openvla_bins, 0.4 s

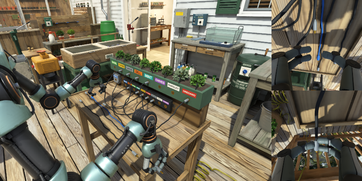R 89 321 644, 25 92 29, 76 -37 54, 6, tips 0 -13 130, 12 9 130, -12 10 132. L -275 26 1145, -3 76 65, -77 40 -50, 24, tips 0 21 129, 12 -21 131, -12 -20 130. Base. Camera 629, -3 -88 -47

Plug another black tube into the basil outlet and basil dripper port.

128 128 128 128 128 128 0 128 128 128 128 128 128 128 128 128 128 140 136 125 125 130 49 128 128 128 128 128 128 128 128 128 128 128 128
